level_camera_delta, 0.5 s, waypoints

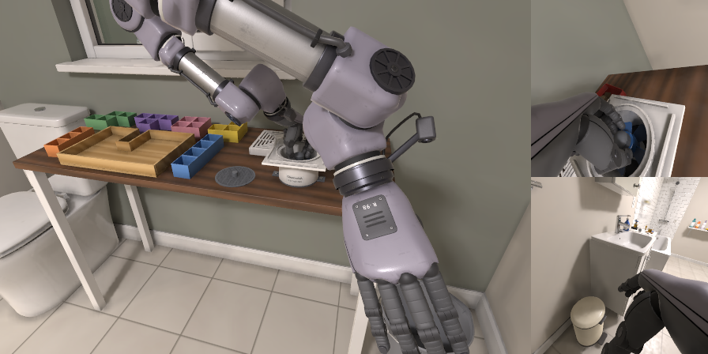R 169 293 223, 43 90 -5, -11 0 -99, 96, tips 15 -12 123, 26 105 124, 5 106 125, -16 106 122, -40 102 103. L 76 360 713, 0 100 -1, -78 -1 -63, 31, tips 15 -24 124, 23 -70 125, 5 -70 125, -11 -40 66, -27 -37 59. Base. Camera 427, -2 51 86, 100 3 0

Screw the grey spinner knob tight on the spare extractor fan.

R500500500500500500500t500500500 L500500502501367500501t499499500i500499500m500500500r500500500l500500500 B500500500
